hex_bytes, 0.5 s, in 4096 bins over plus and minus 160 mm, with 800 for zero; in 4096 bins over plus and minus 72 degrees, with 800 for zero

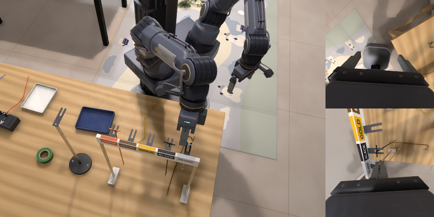R 79 733 342, -10 91 -41, 22 42 88, 2. L 349 939 705, 0 100 0, -77 0 -64, 110. Camera 1871, 2 85 52, 100 -3 0

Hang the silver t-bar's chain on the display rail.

8097C386E800800800FFF800800800800800800000
